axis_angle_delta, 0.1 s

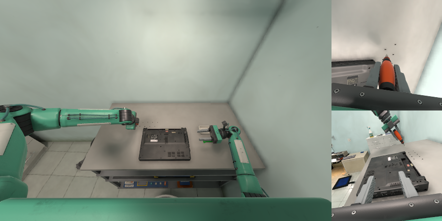R 526 -228 118, -1 99 -12, 100 1 0, 50. L 620 215 129, 48 0 -88, 88 0 48, 26. Base. Head 0 46. Camera 136 0 759, 69 0 -72, 0 -100 0

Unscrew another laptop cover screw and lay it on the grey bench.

right position: 0.0 0.0 0.0
left position: -1.8 -0.2 0.2; rotation: 0.36 0.14 -0.92 15.1; gripper: 0.0
base: 0.0 0.0 0.0
